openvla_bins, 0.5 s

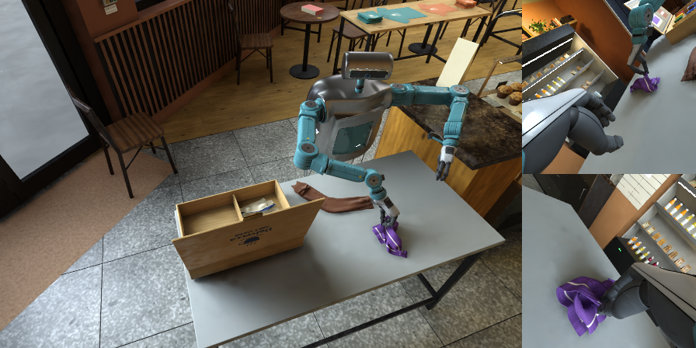R 532 205 1328, 4 73 68, 63 51 -58, 0, tips 14 35 126, 19 49 125, 5 48 125. L 805 8 1408, -10 90 43, 32 -38 87, 30, tips 15 -25 124, 21 -69 126, 4 -69 125. Base. Camera 1162, -2 -71 -70

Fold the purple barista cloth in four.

133 122 126 127 121 121 0 128 128 128 128 128 128 128 128 128 128 128 128 128 128 128 79 128 128 128 128 128 128 128 128 128 128 128 128
